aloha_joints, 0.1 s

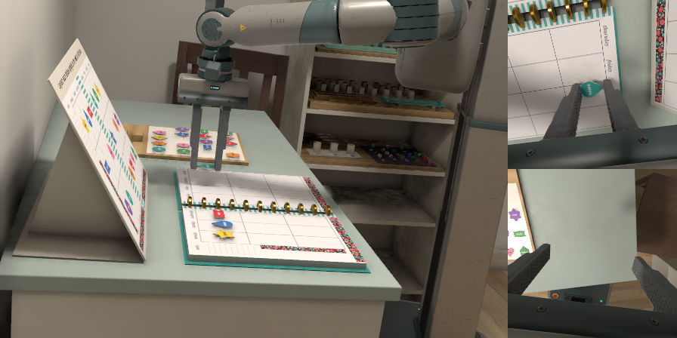R joints 100 16 -87 87 -81 96 -108, 625 -16 232, 0 0 -100, 0 -100 0, 128. L joints 103 80 -113 92 92 -79 -64, 512 621 60, 0 0 -100, 97 24 0, 35. Torso joints 679. Base. Camera 300 2033 478, 8 -96 -28, -99 -12 11
[1.789, 1.391, -1.976, 1.607, 1.605, -1.374, -1.120, 0.27, 1.750, 0.278, -1.519, 1.513, -1.406, 1.679, -1.892, 1.00, 0.679, 0.000, 0.000, 0.000]

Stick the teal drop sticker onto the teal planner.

[1.787, 1.455, -1.989, 1.525, 1.602, -1.364, -1.262, 0.23, 1.748, 0.278, -1.520, 1.513, -1.407, 1.678, -1.892, 1.00, 0.680, 0.000, 0.000, 0.000]
